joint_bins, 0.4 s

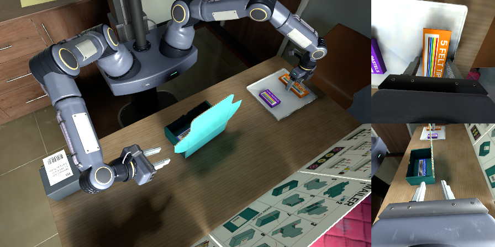R joints 22 53 8 58 26 87 62, 574 -213 168, -10 83 -54, 99 12 0, 40. L joints 18 59 -43 57 24 60 -49, 514 549 17, 0 0 -100, 0 100 0, 67. Torso joints 491. Base. Camera 865 -319 847, -44 30 -85, 53 85 2

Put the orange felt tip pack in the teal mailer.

128 128 128 128 128 128 128 93 129 129 128 126 128 130 128 132 128 128 128 128
